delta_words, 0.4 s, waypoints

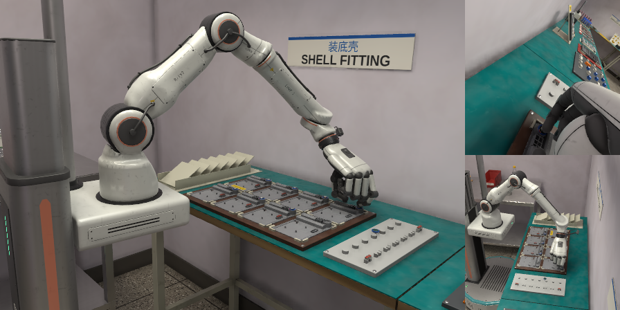R 376 437 1212, 1 100 0, 68 -1 -74, 16, tips 24 40 155, 24 93 157, 9 62 105, -14 57 94, -31 56 83. Base. Camera 456, 0 23 97, 100 -2 0

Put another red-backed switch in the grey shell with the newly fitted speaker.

R left 6 up 10 near 6 tipaway 0 open 1t500500500i499501500m500500500l500500500 B500500500
